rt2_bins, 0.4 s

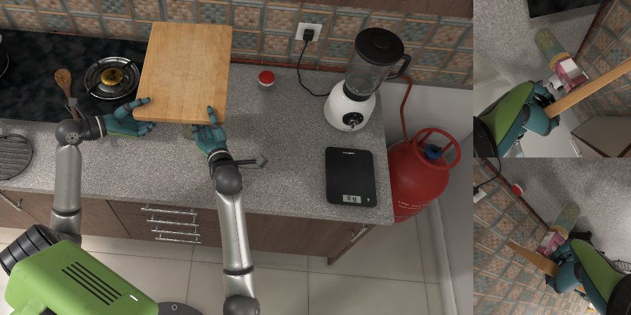R 588 269 331, 47 78 41, 19 36 -91, 22, tips 14 31 122, 19 67 125, 4 69 125, -13 67 121, -28 64 109. L 493 407 328, 84 -32 43, -39 19 90, 22, tips 16 -32 122, 21 -68 125, 5 -69 125, -12 -67 121, -28 -64 109. Camera 155 -176 1232, 37 29 -88, 68 -74 4

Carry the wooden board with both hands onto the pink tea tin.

0 132 129 116 131 131 128 236 129 128 129 128 127 127 128 128 128 128 129 128 128 128 128 132 129 117 132 130 129 236 128 128 128 128 128 128 128 128 128 128 128 128 128 128 128
